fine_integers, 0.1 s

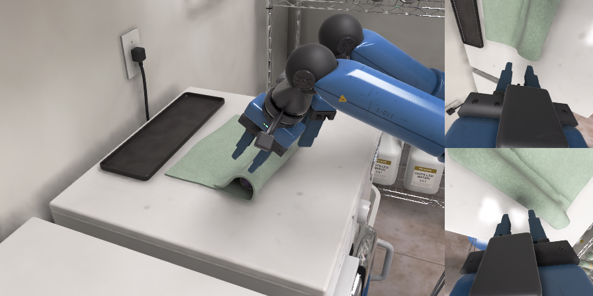R 438 -281 89, 18 -20 -96, -6 -98 19, 38. L 579 -201 109, 34 -37 -87, -59 64 -50, 28. Base. Camera 773 442 560, -19 -82 -54, -97 25 -5
43756,-28085,8869,29280,-570,2799,3803,57928,-20100,10933,-10431,26691,-7163,2784,0,0,0

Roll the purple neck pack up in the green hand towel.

44461,-28979,8496,29518,-646,2566,3803,57910,-20087,10932,-10433,26693,-7166,2784,10,6,2
